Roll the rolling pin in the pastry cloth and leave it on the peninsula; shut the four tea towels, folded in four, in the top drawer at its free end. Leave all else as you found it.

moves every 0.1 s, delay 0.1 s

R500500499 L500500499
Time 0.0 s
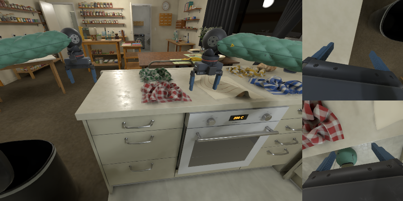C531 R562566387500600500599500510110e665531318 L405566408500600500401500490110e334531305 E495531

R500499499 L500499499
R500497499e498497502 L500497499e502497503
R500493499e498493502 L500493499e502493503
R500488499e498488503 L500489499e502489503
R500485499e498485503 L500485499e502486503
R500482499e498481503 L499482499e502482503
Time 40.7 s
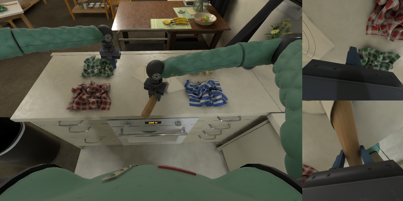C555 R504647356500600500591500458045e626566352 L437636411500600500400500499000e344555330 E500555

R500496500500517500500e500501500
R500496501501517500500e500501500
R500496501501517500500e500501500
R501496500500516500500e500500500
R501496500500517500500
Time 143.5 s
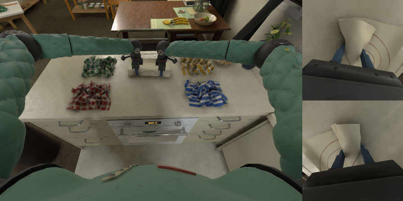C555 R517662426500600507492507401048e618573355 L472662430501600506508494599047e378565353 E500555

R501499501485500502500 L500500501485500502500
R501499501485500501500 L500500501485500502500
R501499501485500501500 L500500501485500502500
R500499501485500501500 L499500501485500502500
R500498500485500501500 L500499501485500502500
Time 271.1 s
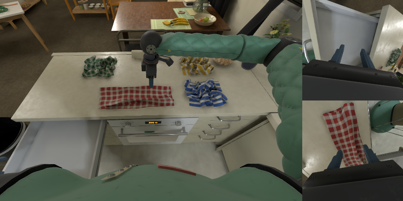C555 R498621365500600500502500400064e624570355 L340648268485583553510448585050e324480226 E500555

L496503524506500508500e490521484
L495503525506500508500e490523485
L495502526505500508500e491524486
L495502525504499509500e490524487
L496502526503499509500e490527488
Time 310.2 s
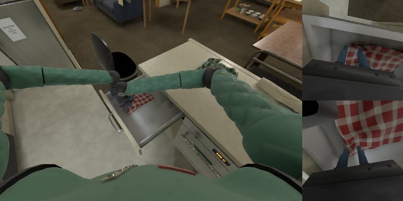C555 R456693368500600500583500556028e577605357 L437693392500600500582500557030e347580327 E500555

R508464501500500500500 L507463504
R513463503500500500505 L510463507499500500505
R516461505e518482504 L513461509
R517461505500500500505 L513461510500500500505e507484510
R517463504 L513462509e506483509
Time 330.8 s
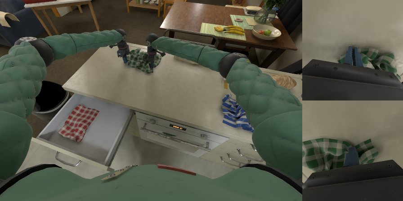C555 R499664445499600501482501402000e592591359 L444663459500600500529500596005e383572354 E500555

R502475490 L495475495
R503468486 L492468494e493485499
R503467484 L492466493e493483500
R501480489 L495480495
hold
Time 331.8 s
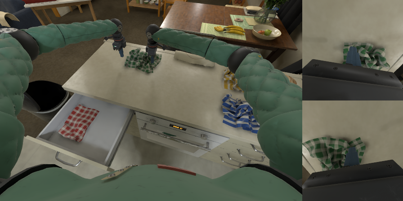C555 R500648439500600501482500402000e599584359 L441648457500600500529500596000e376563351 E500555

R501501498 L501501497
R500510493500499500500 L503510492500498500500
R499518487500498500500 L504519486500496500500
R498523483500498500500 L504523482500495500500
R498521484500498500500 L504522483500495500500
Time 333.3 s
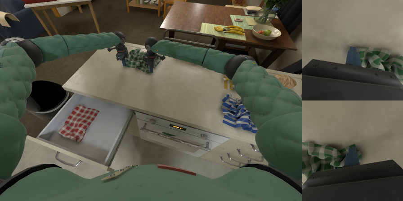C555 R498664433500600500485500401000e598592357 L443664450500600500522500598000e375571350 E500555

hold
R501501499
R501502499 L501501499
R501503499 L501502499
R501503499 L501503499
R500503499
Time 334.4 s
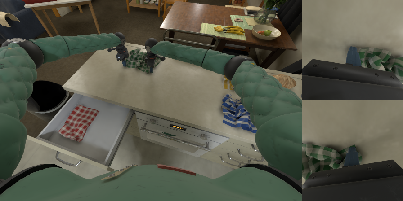C555 R498666434500600500485500401000e598593358 L443665450500600500522500598000e375572350 E500555

R507504488500502500500 L489502494500502500500
R507503486500503500500 L488502493500502501500
R507503486499503499500 L489503493500502501500
R507503486499503499500 L488502494
R507503486500503500500 L487502494500502500500
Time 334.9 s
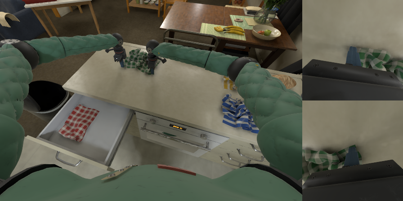C555 R500666429500600500480500402000e602594356 L439665448500600500525500597000e371571348 E500555

R507503486500503500500 L487503493
R507503486499503500500 L488503493500502500500
R507503486499503500500 L488502493500502501500
R507503486500503500500 L488502493500502501500
R506503486500503500500 L488503493
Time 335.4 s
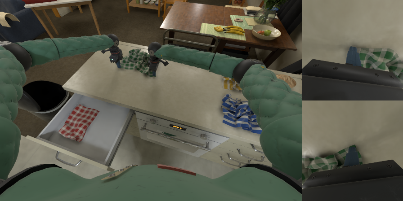C555 R504666423500600500475500403000e608594353 L432665445500600501528499596000e365571344 E500555

R507503485499503500500 L487503493500502500500
R507503485499503499500 L487502493
R507503486500503499500 L488503493499502500500
R507503486500503500500 L488503494499502501500
R506503489 L490502495500502501500
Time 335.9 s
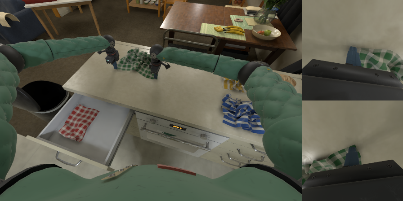C555 R507666416500600501469501405000e615595350 L426665442500600500531500595000e360571341 E500555

R504503494499501500500 L495503496
R501503497
hold
hold
R501491499 L501492499
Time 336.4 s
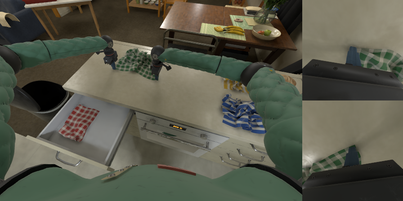C555 R508666414500600500468500405000e616595350 L424665441500600500532500595000e359571340 E500555

R500480500500500500517 L502482500500499500517
R500479504500498500500 L504481503500497500500
R500486507500495500533 L505487505500495500533
R501492509500494500500 L506492507500494500500
R500493510500494500518 L506492508500494500521
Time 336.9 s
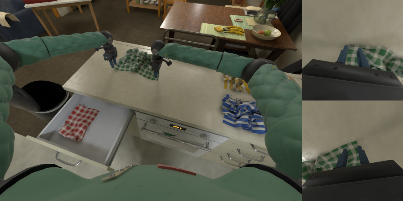C555 R508658416500600500472500404033e616592351 L425658443500600500528500596033e359569340 E500555

R500492510500494500500 L506492508500494500500
R500493509500494500500 L505492507500494501500
R501495505500496500500 L504495504500496501500
hold
hold
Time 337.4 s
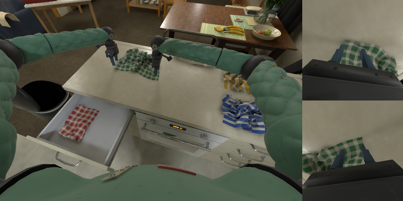C555 R508655421500600499481499402050e614589353 L427655447500600500519500598050e362568343 E500555

hold
L495505502500499500500e506503503
L489509504500498499500e506504504
L487511506500498499500
L487510505500498500500
L493510502
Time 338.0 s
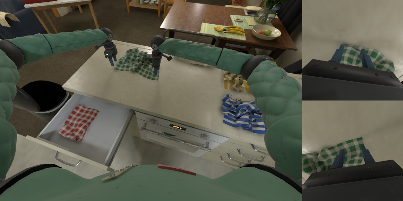C555 R508655421500600500481500402050e614589353 L423658449500600500516500599050e362568343 E500555

L498510500
L502511499
L503511499
L505508498
L507503498
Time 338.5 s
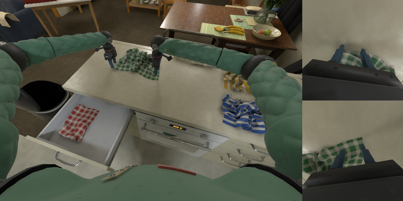C555 R508655421500600500481500402050e614589353 L422664449500600500516500599050e364572343 E500555

L508500498
L508499498
L506500498
hold
hold
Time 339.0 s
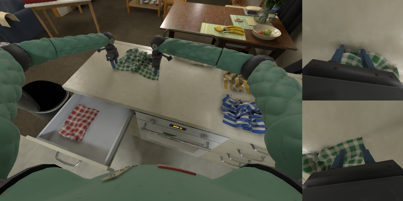C555 R508655421500600500481500402050e614589353 L425664449500600500516500599050e365572344 E500555

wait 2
L500501499
L500502499
L501502499
L501502499
L501502499
L499502499
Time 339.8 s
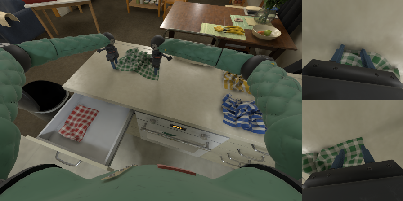C555 R508655421500600500481500402050e614589353 L425665449500600500516500599050e365572344 E500555

L495502499500501500500
L492502500
L491502500500501500500
L491502500500502500500
L490502499
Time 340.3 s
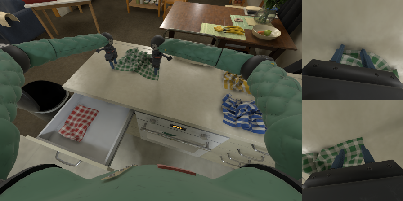C555 R508655421500600500481500402050e614589353 L422665450501600500517500598050e364573343 E500555

L490502499500502501500
L490502500500502501500
L490502500500502501500
L490502500500502500500
L492502499
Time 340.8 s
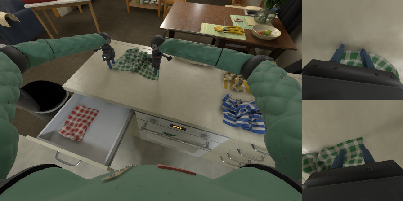C555 R508655421500600500481500402050e614589353 L417665450500600500521500598050e362573342 E500555

hold
hold
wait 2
R500503499500499500500 L500498499
R500506499 L501493499
R500507498501499500500 L501489499
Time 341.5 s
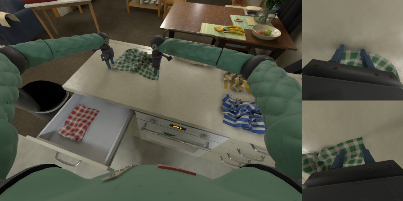C555 R508655421500600500481500402050e613589353 L416665450501600500522500598050e362573341 E500555

R501506498501499500500 L502489498
R501507498 L506492498500496501500
R501508499 L511497498500492501500
R501509499 L515500497500491501500
R501508499 L513501497500492500500
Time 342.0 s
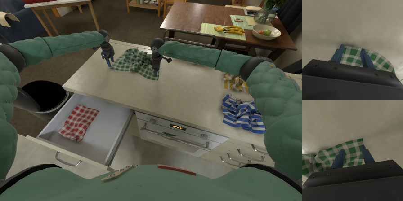C555 R508659421500600500483500402050e613591353 L418661450500600500516500599050e362571342 E500555

R501508498 L509503498500495500500
R500507499 L503506498e510502507
R500508499 L501507498e509503506
R501507499 L500506499
R501505499 L501505499
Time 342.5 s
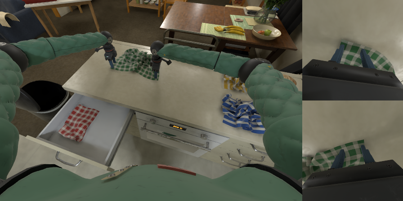C555 R507663421500600500483500402050e613592352 L421663449500600500509500600050e363571343 E500555

R501502499 L501502499
hold
hold
hold
R501501499
R501502499 L501502499
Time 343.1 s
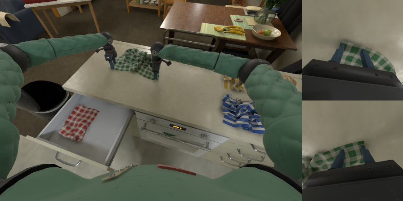C555 R508664420500600500483500402050e613593352 L422664449500600500509500600050e364572343 E500555

R501503499 L501503499
R500504499 L501504499
R500504499 L500503499
R501504499 L500504499
R501505499
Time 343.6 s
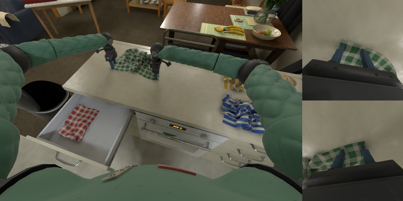C555 R508665421500600500483500402050e612594352 L422665450500600500509500600050e364573343 E500555

hold
R501505499500500500493 L500504499500499500492
R501504499
hold
hold
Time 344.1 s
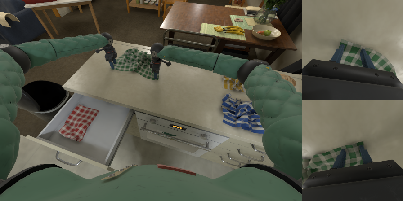C555 R507666421500600500483500402043e612594353 L422665450500600500508500600050e364573343 E500555

hold
hold
L500503498
R501503499
R501503499500500500492 L500503498500500501493
hold
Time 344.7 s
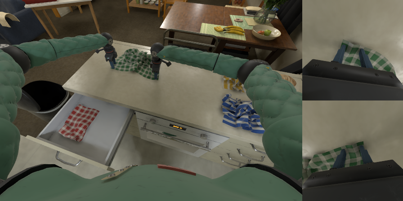C555 R507665421500600500483500402043e612594352 L422665450500600500508500600036e364573343 E500555

R501504499
L500504498
R501503498500500500493 L500504498499500500492
hold
R501504499 L501503499500500500500
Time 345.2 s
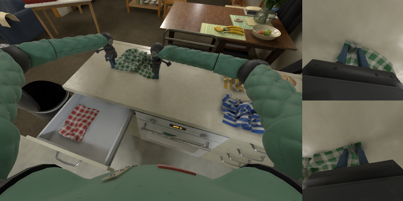C555 R508666421500600500483500401028e612594352 L421665450499600500508500600028e364573344 E500555

hold
R501504499500500500493 L500504498500500500493
hold
hold
hold
R501504499500500500492 L500503498500500500493
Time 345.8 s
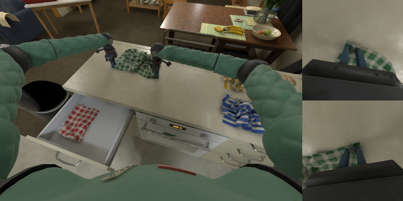C555 R508666421500600500483500401022e612594352 L422665450500600500508500600021e364573343 E500555

hold
L500504499
R501503498
R501503498500500500495 L500504498499500500494
R501504499
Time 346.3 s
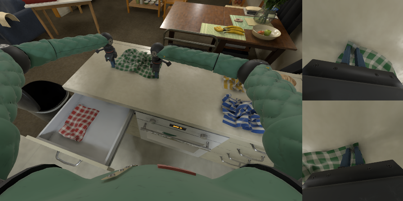C555 R508665421500600500483500401009e612594352 L421665450500600500508500600008e364573343 E500555

hold
L501503498
hold
L500504499500500501495
hold
L501504499500500500500
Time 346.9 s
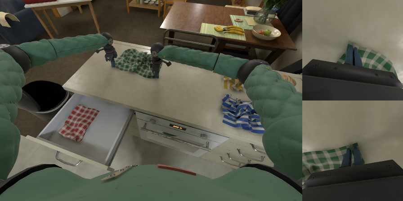C555 R508666421500600500483500401009e612594352 L421665450499600500508500600003e364573344 E500555

hold
hold
hold
hold
hold
hold
L500503498
hold
hold
R501503499 L501504499
hold
R501504499
hold
hold
hold
hold
hold
hold
hold
L500503498
hold
L500504498
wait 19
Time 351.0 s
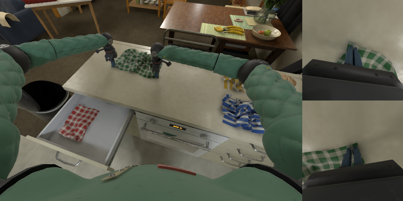C555 R508665421500600500483500401009e612594352 L421665450500600500508500600003e364573343 E500555

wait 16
R501503499
R501502499
L500503498
R501501499
hold
R501501499500500500495
hold
hold
hold
R500503498
hold
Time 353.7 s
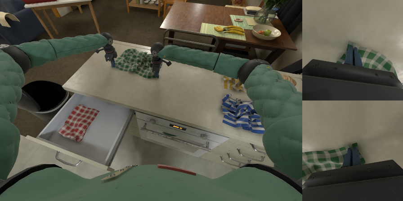C555 R508665421500600500483500401004e612593352 L421665450500600500508500600003e364573343 E500555

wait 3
R500499498 L501499498
R500494498 L501494498
R501491499 L500491499
R501490499 L500490499
R501493499500500500490 L501493498
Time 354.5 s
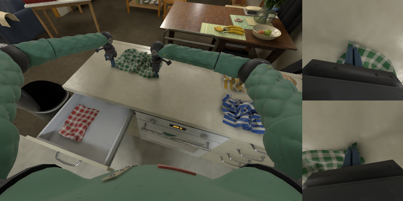C555 R508662420500600500483500401003e613592352 L421663449500600500508500600003e363572342 E500555

hold
hold
hold
hold
hold
R500489496501502500500 L498488496500504500500
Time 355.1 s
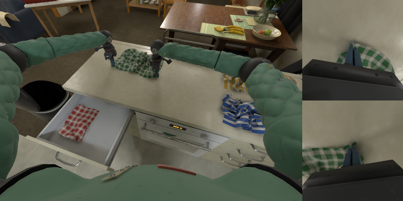C555 R508661420500600500483500401003e613592352 L421662449500600500508500600003e363572342 E500555

R500478493501505500500 L496477493500508500500
R500472491500506500500 L494470491500510500500
R500473491500506500500 L495472490500511500500e492486496
R500472492500506501500 L494471491500511500500e492485496
R500472492500506501500 L495471491500509500500e494487498
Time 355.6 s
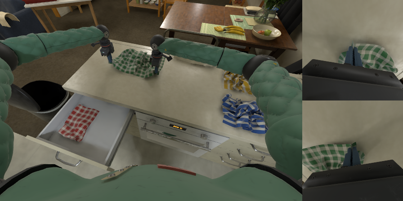C555 R507649417500600501474501403003e616587353 L419649446500600500524500597003e356564339 E500555

R498468489 L495467489500505500500e492487496
R496460486 L495460487e490484494
R496457484 L493457484e489483493
R496456484 L493455484e489483492
R496459483 L493457484e489484491
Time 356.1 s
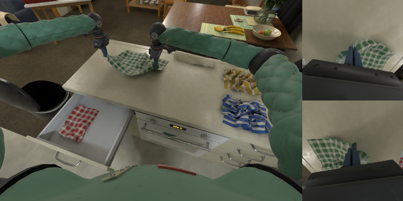C555 R506632412499600501470501405003e618580353 L416632440500600501530499595003e349557334 E500555

R496457485 L495457485499501500500e491484492
R496457484 L494456485e492484493
R496455484e497487504 L494456485e493483493
R496458483e495482506 L493457484e492484493
R495458483 L495457484e493485492
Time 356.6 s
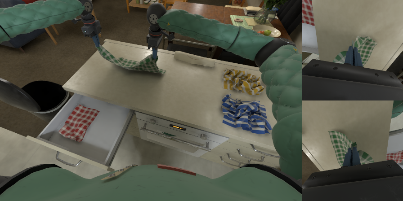C555 R503607403499600501470501404003e619570356 L412607432500600500530500595003e341546326 E500555

R496455484e497465506 L494455485e494484493
R496457483e498459505 L494456484e494484492
R495460480e497464504 L492460480
R492463475e496460503 L490463476e496492496
R491465473e495463502 L490465474e489491486
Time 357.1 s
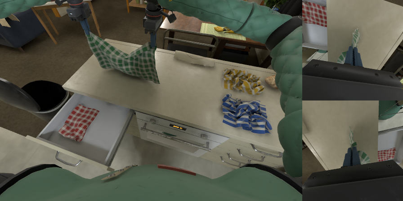C555 R500587396500600501470501404003e619554357 L408587425500600500530500595003e336539320 E500555

R491465473e493472503 L489466474e489489484
R491465472e492477503 L489463474e489488483
R492467475e494464500 L490466475e491492486
R496480484e496470499 L495479484e496494493
hold
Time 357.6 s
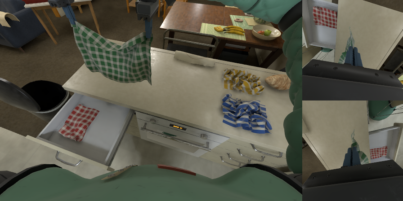C555 R495568382500600501470501404003e617536358 L402568412500600500531500595003e330533311 E500555

R502501499
R502501501
L501500499
hold
L500498496
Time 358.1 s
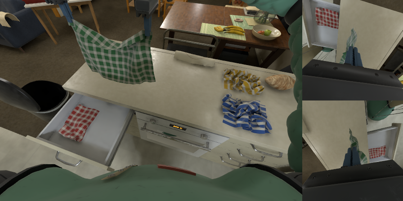C555 R495567381499600500470500404003e617532357 L402566411500600500530500595003e329533310 E500555

R501499497 L501498496
R501500497
hold
hold
hold
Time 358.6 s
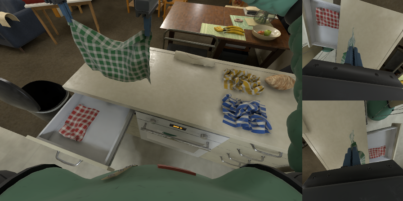C555 R495566380499600501470500404003e617532358 L402566410500600500530500595003e329532310 E500555

L501500498
R503500498 L499500499
R506500498 L497500500
R507500498 L496500501
R507500497 L496500501
